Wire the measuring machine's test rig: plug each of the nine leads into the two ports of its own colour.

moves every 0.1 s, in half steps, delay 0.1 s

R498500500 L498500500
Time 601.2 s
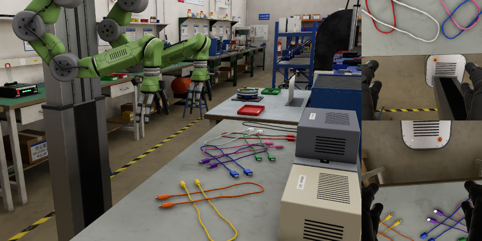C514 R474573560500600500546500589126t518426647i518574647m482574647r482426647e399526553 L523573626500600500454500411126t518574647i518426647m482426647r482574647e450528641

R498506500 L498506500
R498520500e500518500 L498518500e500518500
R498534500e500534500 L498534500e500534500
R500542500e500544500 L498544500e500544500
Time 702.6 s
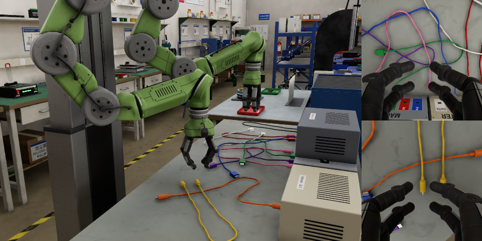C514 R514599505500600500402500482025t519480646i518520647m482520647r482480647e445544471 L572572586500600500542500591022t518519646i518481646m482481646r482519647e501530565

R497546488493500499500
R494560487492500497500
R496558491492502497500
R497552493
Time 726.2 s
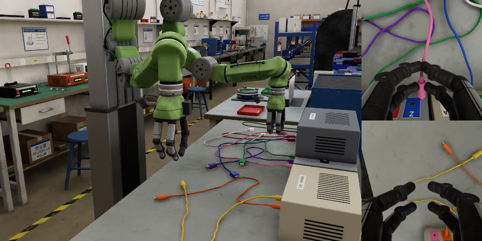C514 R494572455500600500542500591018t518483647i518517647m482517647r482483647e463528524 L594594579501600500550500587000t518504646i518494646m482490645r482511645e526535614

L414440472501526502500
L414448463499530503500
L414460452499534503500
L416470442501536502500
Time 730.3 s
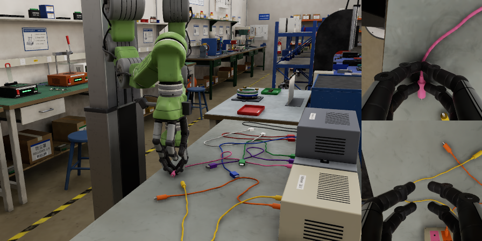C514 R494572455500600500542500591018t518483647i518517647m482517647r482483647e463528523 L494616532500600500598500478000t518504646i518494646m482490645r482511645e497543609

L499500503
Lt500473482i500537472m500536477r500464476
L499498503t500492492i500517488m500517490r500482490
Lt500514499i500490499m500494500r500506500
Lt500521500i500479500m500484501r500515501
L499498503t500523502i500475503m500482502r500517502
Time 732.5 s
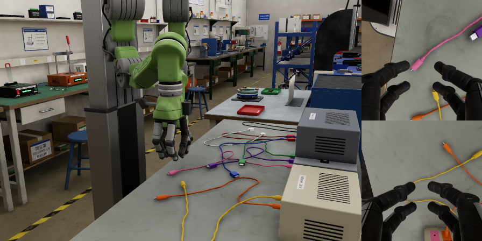C514 R494572455500600500541500591018t518483647i518517647m482517647r482483647e463528523 L497599531500600500599500487036t518526647i518474647m482474647r482526647e497538608

L579500560500462500500t500495498i500507498m500507498r500493498
L584500562500460500500t500501501i500499501m500499501r500502501
L584500562500460500500
L584500562502460499500t500502501
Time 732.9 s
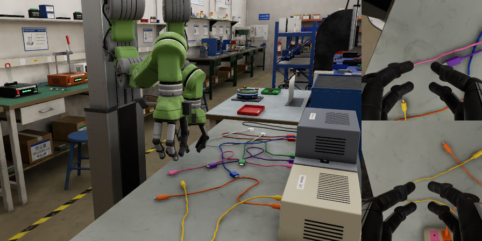C514 R494572455500600500541500591018t518483647i518517647m482517647r482483647e463528523 L513599543499600499599501513026t518521646i518479646m482479646r482520646e499539618

L584500562502460499500
Re500498500 L586500561501460497500e497506528
L587500563501460497500
L585500564502460499500
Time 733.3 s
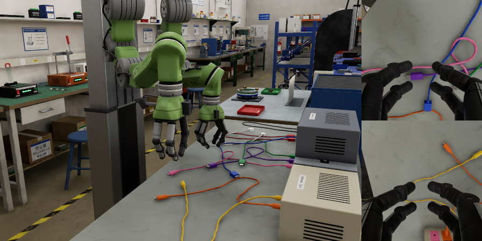C514 R494572455500600500541500591018t518483647i518517647m482517647r482483647e463528523 L531599555499600499591501540029t518523647i518478647m482478647r482522646e499539625

L584498562502460499500
L584500562501460497500
L586500561501460497500
L586500561501460497500
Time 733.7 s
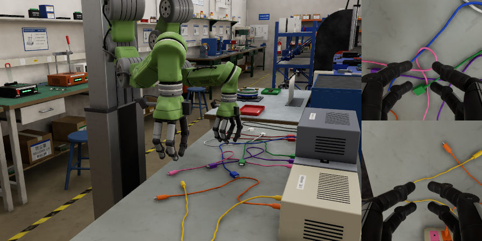C514 R494572455500600500541500591018t518483647i518517647m482517647r482483647e463528523 L548599568499600499576501565029t518523647i518478647m482478647r482522647e498539627

L586498561501460497500
L584498562502460499500
L584498562502460499500
L579500569501460497500
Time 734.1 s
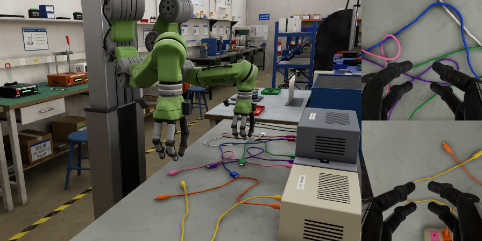C514 R494572455500600500542500591018t518483647i518517647m482517647r482483647e463528523 L566599581499600500555501584029t518523647i518478647m482478647r482522647e502539625

L570500575501460497500
L558500586501460497500
L549498592501460497500
L545500596502460499500
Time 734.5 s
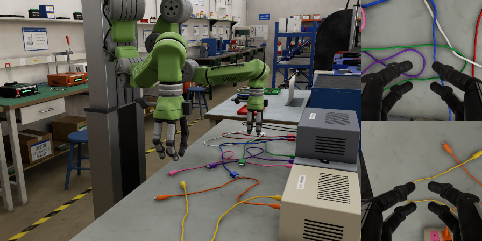C514 R494572455500600500541500591018t518483647i518517647m482517647r482483647e463528523 L579599597500600499529501596029t518523647i518478647m482478647r482522647e507538625

L545498596502460499500
L545498596502460499500
L543500597502460499500
L543500597502460499500
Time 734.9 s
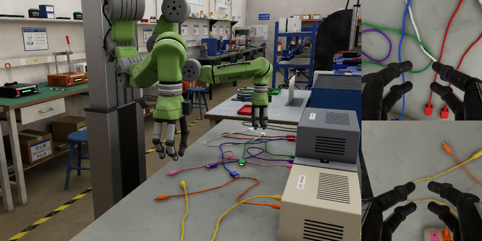C514 R494572455500600500542500591018t518483647i518517647m482517647r482483647e463528523 L589599617500600499500501600029t518523647i518478647m482478647r482522647e511538627

L541500593502460499500
L536498578502466499500
L527498558502470499500
L514498531502446499500
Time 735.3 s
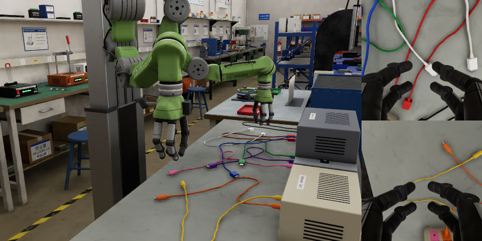C514 R494572456500600500542500591018t518483647i518517647m482517647r482483647e463528523 L596599634499600499474501597029t518523647i518478647m482478647r482522647e519537630

L505498511502416499500
L498498501502400499500
L497498499502404499500
L497498499500438500500
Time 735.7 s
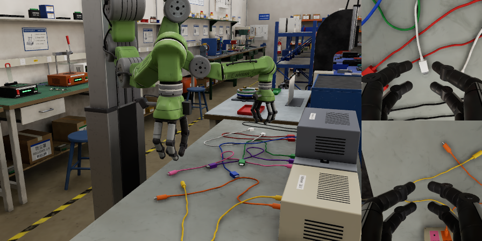C514 R494572455500600500542500591018t518483647i518517647m482517647r482483647e463528524 L598599637500600500425500566029t518523647i518478647m482478647r482522647e521535631

hold
hold
hold
L496522500e500496500
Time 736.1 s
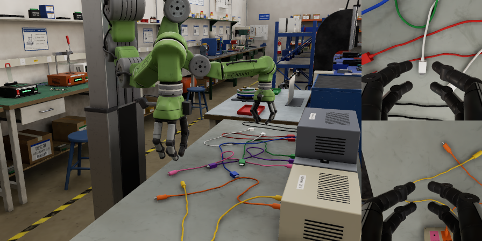C514 R494572456500600500542500591018t518483647i518517647m482517647r482483647e463528523 L598599637500600500414500551029t518523647i518478647m482478647r482522647e521533631

L495544498
L493558499
L493558499
L496550500
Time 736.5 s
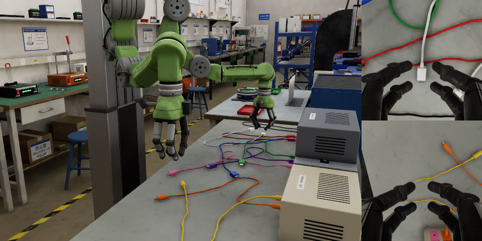C514 R494572455500600500541500591018t518483647i518517647m482517647r482483647e463528524 L597608636499600500414500552029t518523647i518478647m482478647r482522647e521534631

L497538499
L496526495
L491518491
L491510491
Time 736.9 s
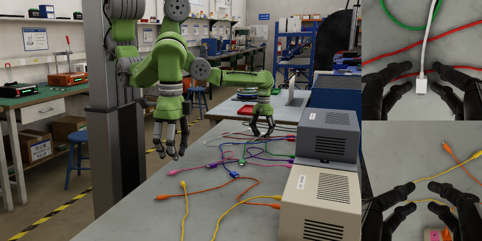C514 R494572456500600500541500591018t518483647i518517647m482517647r482483647e463528524 L596616635500600500414500552029t518523647i518478647m482478647r482522647e521537631

L494506496500502500500i500499500
Lm500499500
Lr500501500
Lt500497500i500502500m500502500r500498500
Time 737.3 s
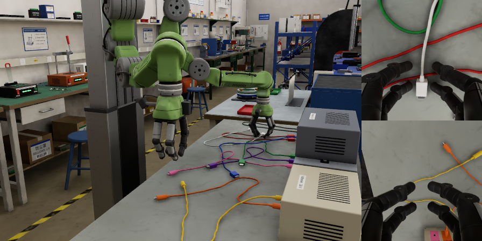C514 R494572455500600500542500591018t518483647i518517647m482517647r482483647e463528524 L596616635500600500415500552028t518522647i518478646m482478646r482522646e521537630

Lt500495500i500504500m500504500r500496500
hold
Lt500495500i500504500m500504500r500496500
Lt500495500i500504500m500504500r500496500
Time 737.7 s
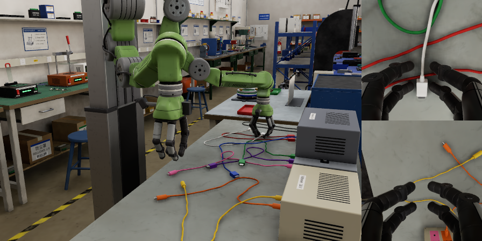C514 R494572455500600500541500591018t518483647i518517647m482517647r482483647e463528524 L596616635500600500415500553021t518518646i518481646m482481646r482519646e521537630

Li500504500m500504500r500496500
Lt500495500i500504500m500504500r500496500
Lt500495500i500504500m500504500r500496500
Lt500495500i500504500m500499500r500501500
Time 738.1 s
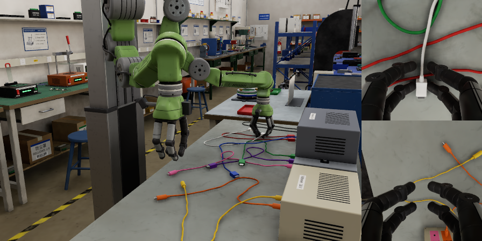C514 R494572455500600500542500591018t518483647i518517647m482517647r482483647e463528524 L596616635500600500415500553013t518514646i518485646m482484646r482516646e521537630

Lt500495500i500504500
Lt500495500i500504500
Lt500496500i500504500
Lt500496500i500504500
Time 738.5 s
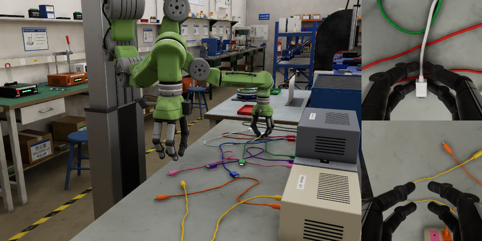C514 R494572455500600500541500591018t518483647i518517647m482517647r482483647e463528524 L596616635500600500415500553003t518508647i518489646m482483646r482517646e521537630

Lt500495500i500505500
Lt500494500i500505500
Lt500494499i500506499
Lt500492496i500511495m500508497r500492497
